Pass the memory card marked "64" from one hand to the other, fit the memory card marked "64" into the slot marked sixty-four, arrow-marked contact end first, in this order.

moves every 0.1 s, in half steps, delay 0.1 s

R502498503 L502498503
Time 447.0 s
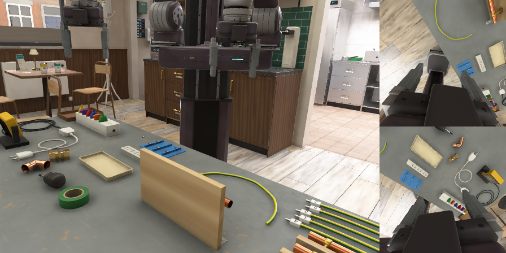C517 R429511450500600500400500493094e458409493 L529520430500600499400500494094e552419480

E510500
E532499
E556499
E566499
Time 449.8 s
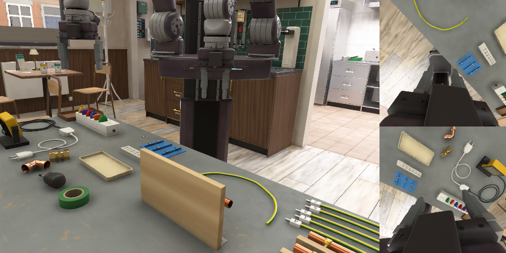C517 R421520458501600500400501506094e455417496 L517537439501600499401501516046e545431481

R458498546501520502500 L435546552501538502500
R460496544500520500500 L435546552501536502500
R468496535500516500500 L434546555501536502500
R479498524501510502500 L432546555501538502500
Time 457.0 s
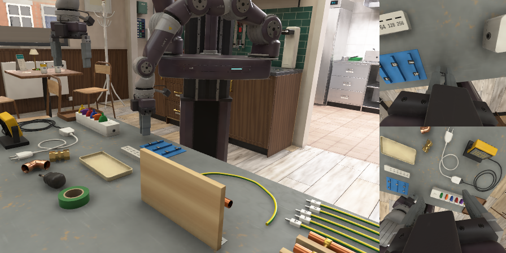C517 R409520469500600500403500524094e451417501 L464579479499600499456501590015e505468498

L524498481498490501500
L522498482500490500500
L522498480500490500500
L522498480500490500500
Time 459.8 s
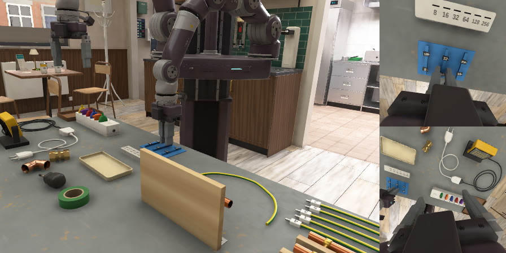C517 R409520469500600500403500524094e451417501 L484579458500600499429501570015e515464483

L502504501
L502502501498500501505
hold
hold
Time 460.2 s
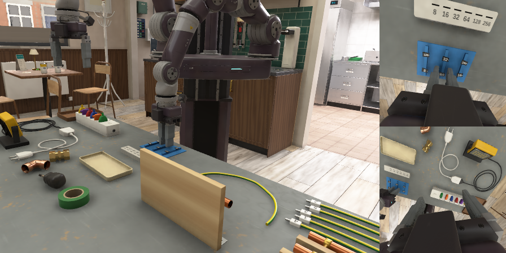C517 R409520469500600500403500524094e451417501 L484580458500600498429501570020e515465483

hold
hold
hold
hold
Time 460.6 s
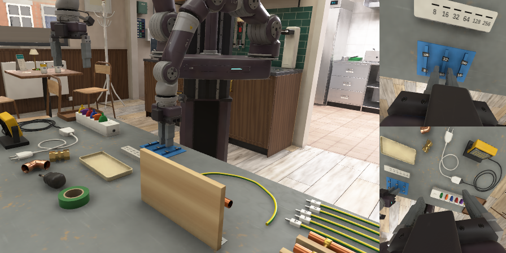C517 R409520469500600500403500524094e451417501 L484580458500600498429501570020e515465483

L499498498502500501500
L497500497
L497500497
L497500497
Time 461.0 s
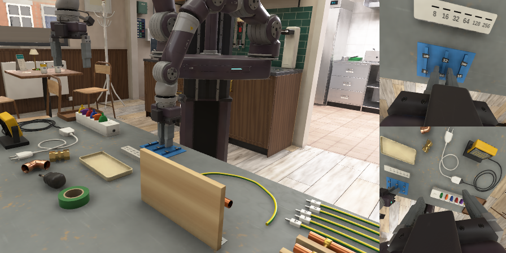C517 R409520469500600500403500524094e451417501 L483581458500600499429500570020e515466483

L498500499500500500500
hold
hold
hold
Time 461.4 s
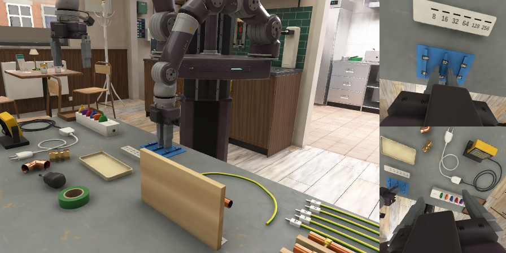C517 R409520469500600500403500524094e451417501 L483581457500600500429500570020e515467482

hold
hold
hold
hold
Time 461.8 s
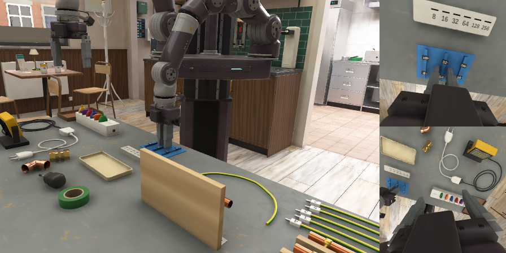C517 R409520469500600500403500524094e451417501 L483581457500600500429500570020e515467482

hold
hold
L502498501500498500494
hold
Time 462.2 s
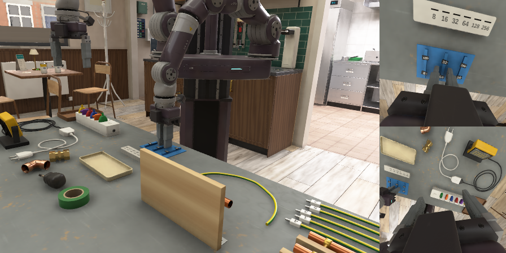C517 R409520469500600500403500524094e451417501 L483581457500600500429500570020e515467482

hold
hold
hold
hold
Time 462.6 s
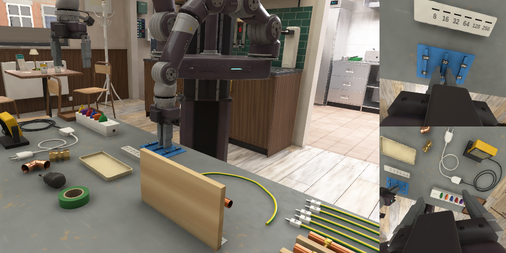C517 R409520469500600500403500524094e451417501 L483581457500600500428500570015e515467482

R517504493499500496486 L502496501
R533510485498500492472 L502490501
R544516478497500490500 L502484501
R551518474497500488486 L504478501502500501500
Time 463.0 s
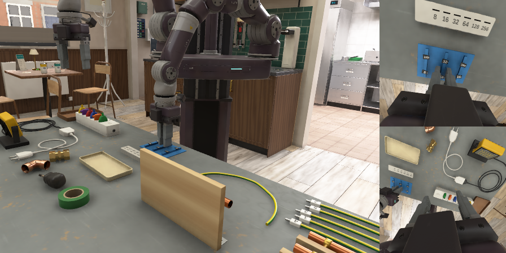C517 R414522467503600499403504524066e451417500 L483579457500600499428500570015e515466482

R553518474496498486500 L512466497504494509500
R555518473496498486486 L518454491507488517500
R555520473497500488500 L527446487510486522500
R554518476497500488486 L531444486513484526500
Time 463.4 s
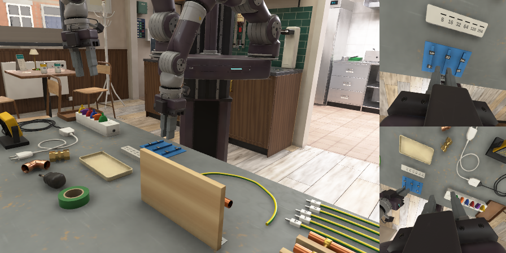C517 R425526461512599497404513523038e451419496 L485572456491600503425491566015e520459481

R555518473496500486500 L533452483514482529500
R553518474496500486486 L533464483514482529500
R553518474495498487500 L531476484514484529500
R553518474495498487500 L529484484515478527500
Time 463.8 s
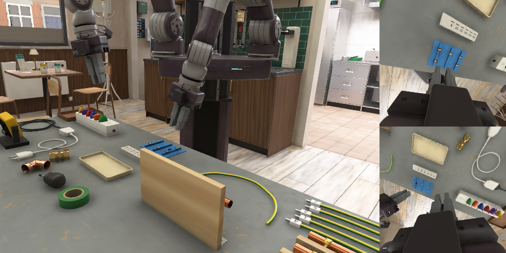C517 R436531455522598496405522523010e452421492 L492562452469595510421469554014e532450477

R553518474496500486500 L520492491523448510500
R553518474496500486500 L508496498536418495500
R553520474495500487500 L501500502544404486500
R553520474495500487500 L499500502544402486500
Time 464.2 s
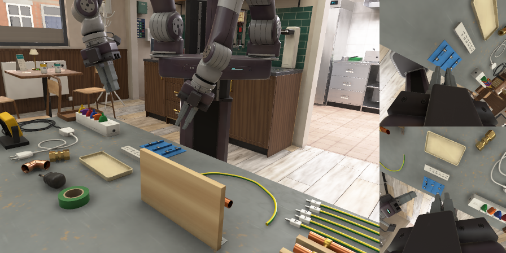C517 R448535448531595494408531522010e453424486 L496561450459590512409458505014e539450474

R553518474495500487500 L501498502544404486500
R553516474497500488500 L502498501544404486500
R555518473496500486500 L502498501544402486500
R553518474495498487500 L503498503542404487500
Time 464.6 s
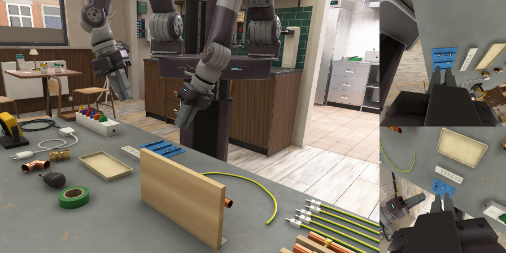C517 R459540442539592492411540521010e454429480 L495561449459591512431479431014e538449472

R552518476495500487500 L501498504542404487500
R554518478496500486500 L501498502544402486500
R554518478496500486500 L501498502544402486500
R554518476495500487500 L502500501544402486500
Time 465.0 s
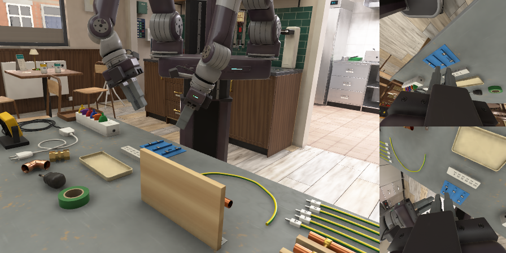C517 R471544437548587491415549519010e456434474 L495561450459591512497512401014e538448471

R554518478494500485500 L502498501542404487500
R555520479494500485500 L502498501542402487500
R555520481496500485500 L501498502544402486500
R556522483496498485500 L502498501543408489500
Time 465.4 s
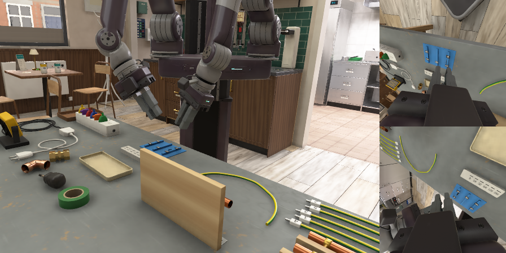C517 R482549432557581488420558517010e459440469 L496561450459590512564538433014e537448470

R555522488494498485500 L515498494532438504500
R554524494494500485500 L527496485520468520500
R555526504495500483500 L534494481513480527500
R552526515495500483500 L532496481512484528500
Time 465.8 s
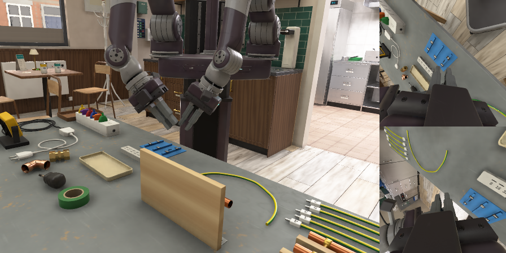C517 R494555429566574487427567515010e462448463 L499561447448585513581553474014e542449467

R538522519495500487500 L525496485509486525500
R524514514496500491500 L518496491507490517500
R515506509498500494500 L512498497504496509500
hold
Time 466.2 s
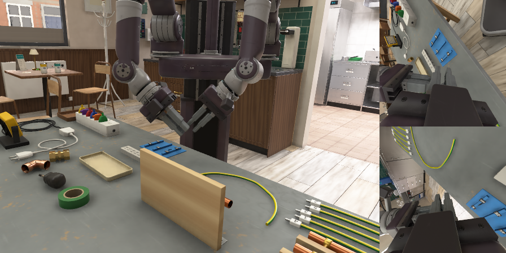C517 R501559432572568486434574513010e463454461 L504560444435575513573566485014e551453462

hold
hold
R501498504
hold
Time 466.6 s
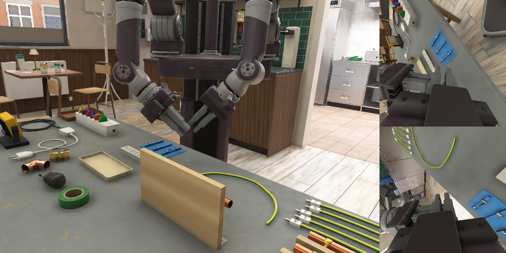C517 R501559432573567486434574513010e463455461 L504561444434574513573567485014e551454461

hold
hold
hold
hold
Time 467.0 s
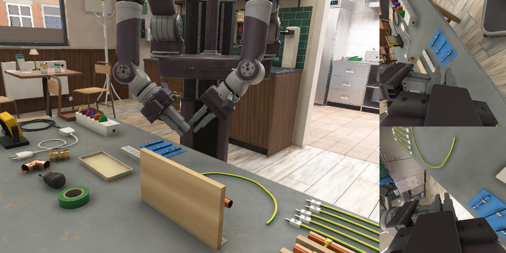C517 R501559433573567486434574513010e463455461 L504560444434574513573567485014e551453461

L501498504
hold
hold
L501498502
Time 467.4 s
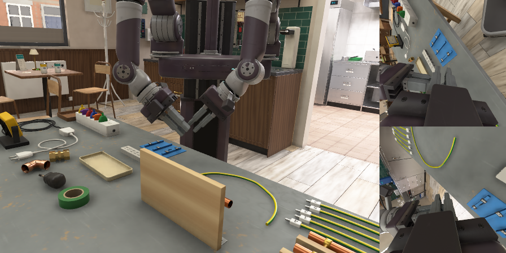C517 R501559433573567486434574513010e463455461 L504560444434574513573567485014e551453461

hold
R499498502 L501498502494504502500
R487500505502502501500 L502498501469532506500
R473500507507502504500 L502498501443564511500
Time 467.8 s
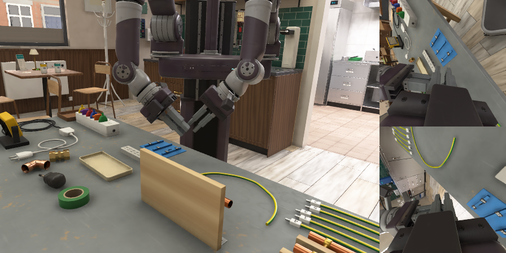C517 R501559433573567486434574513010e463455461 L504560444434574513571567479014e551453461

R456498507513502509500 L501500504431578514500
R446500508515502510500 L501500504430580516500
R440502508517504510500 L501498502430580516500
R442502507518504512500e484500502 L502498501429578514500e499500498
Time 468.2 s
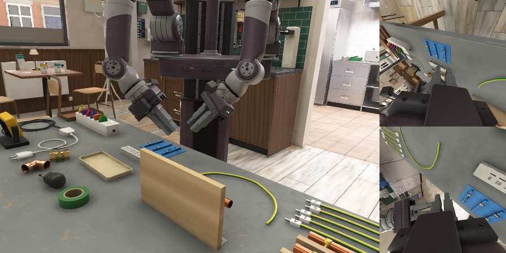C517 R490560434568572491430568521010e458453462 L504561444434574513533544417014e552454462

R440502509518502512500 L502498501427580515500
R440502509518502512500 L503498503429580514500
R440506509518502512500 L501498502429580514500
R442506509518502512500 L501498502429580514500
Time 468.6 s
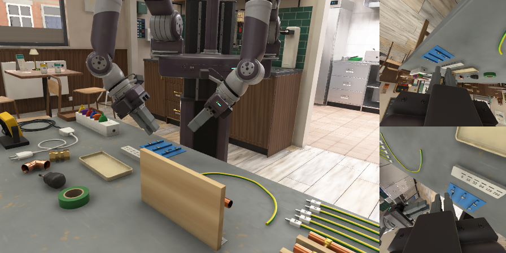C517 R477561435562578500426559531010e453453463 L504560444434574513474493404014e552454463

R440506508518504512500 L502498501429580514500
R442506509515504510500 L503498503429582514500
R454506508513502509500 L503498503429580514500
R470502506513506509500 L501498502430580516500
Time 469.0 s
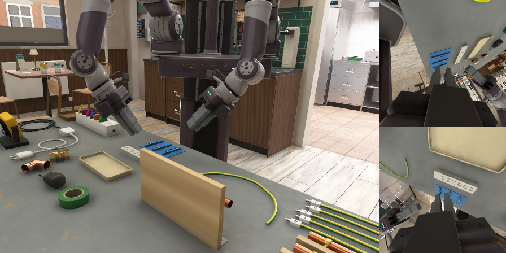C517 R464562437556582508422549540010e447455463 L504560444435575513430447452014e552454464

R486500504529538509500 L502498501430580516500
R498498501548572510500 L503500503433576513500
R502498501556588510500 L497500503455550502500
R502498501554584510500 L488502503477524490500
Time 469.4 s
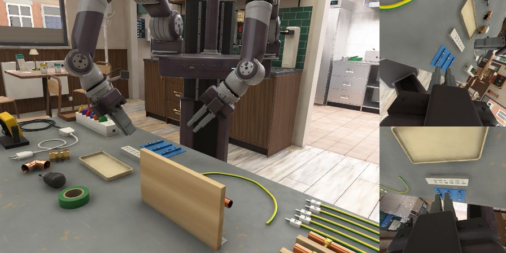C517 R461563437554584511441528576010e446455462 L504561444435575513429434526014e553456466

R501498504533552506500 L480504503485514481500
L476506504483514475500
L477506506482516472500
R502498501500500500500 L476504504482516472500
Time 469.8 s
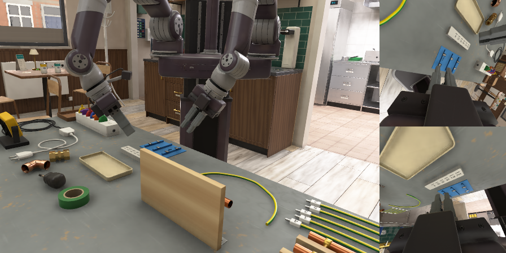C517 R461563437554584510468509594010e445455462 L499562444449585510425450543014e546453469

L476506504480516472500
L476508504481516474500
L474512505481516474500
L474516503480516472500
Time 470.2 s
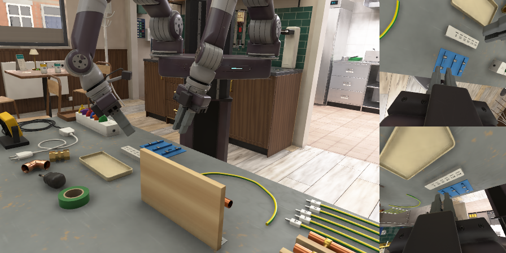C517 R461563437554584510468509594010e446455462 L494564445468595503423473558014e536451473

L473532507481516474500
L471546508481516476500
L475548507485512481500
L486540508491506488500
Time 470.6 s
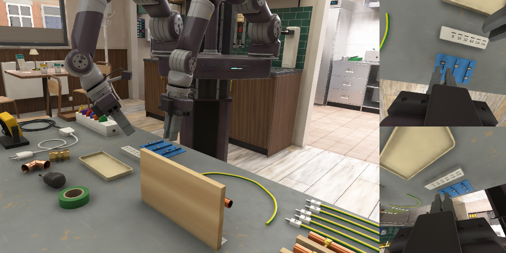C517 R461563437554584510468509594010e446455462 L487572446487599492428495569014e523456477

L495524505
hold
hold
hold
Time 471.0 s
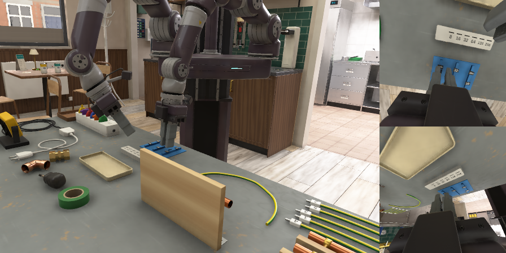C517 R461563437554584510468509594010e446455462 L485577446490599490429500570014e519461478

hold
hold
hold
L502504501500502500500
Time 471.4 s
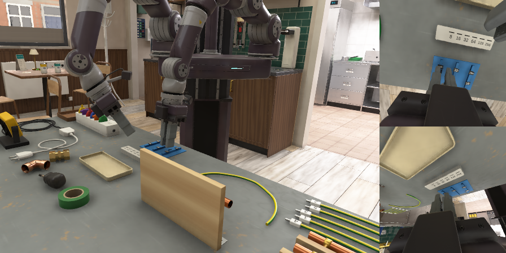C517 R461563437554583510468509594010e446455462 L485577446490599490429500570014e519461478

L502510501
L501512502
L501508502
L502506501
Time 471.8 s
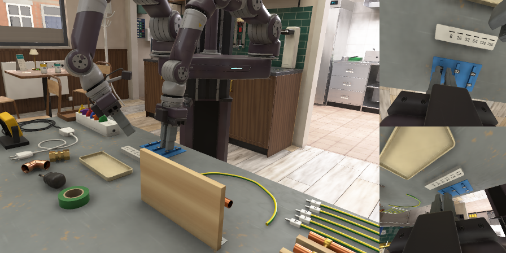C517 R461563437554583510468509594010e446455462 L485579446490599490429500571014e519463478

hold
hold
L501498502500500500486
hold
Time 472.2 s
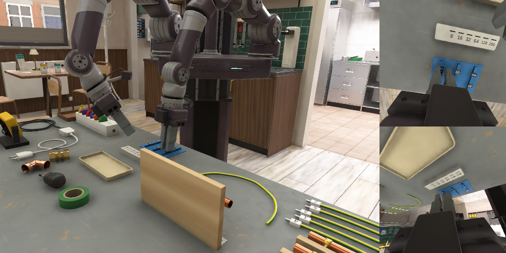C517 R461563437554583510468509594010e446455462 L485580446490599490429500571014e519464477

hold
hold
hold
hold
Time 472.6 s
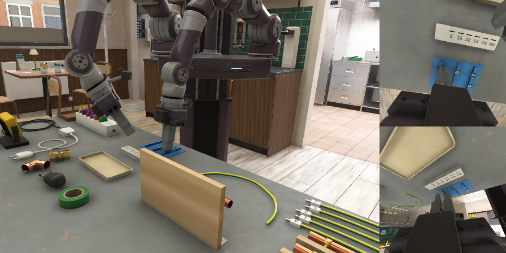C517 R461563437554583510468509594010e446455462 L485580446490599490429500571000e518464477

L502496501
L502492501
L503482503
L501476504
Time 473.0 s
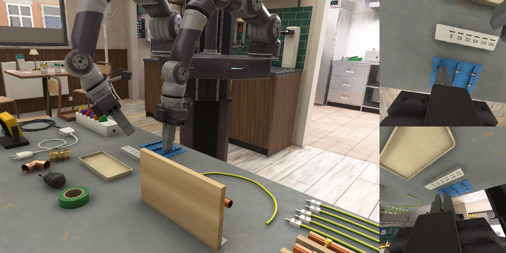C517 R461563437554583510468509594010e446455462 L485579446490599490429500571000e519463477

L501484502
L502494501
L502498501
hold
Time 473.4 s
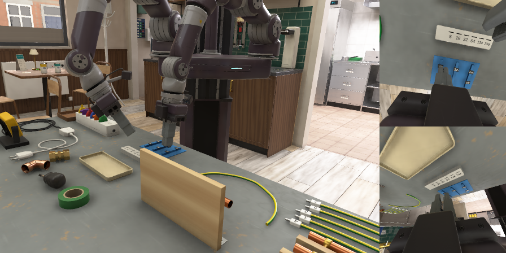C517 R461563437554583510468509594010e446455462 L485576446490599490429500571000e519461478

hold
hold
hold
R505498503 L501492502491500506500
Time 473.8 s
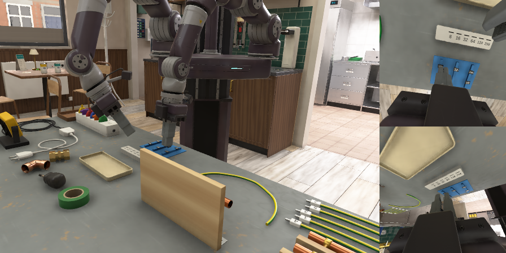C517 R461563437554583510468509594010e446455462 L485576446490599490429500571000e519461478

R507500502500498500500 L500486500485500514500
R512500505500496500500 L500482500481500522500
R516502506500496500500 L499480502481500524500
R518502506500496500500 L500478500479500524500
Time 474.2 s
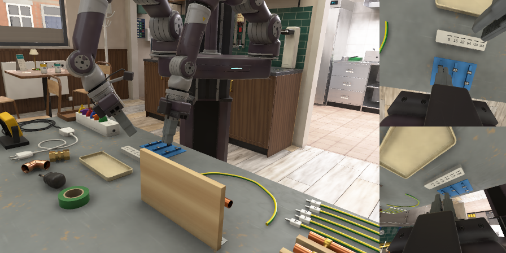C517 R463563437554583512466509594010e446455461 L485573446479595479429499571000e521457480

R520502505 L501478498475500523500
R520504505499496498500 L502478499476500525500
R520504505499496498500 L501478502478502526500
R520502505502496499500 L500478500476506525500
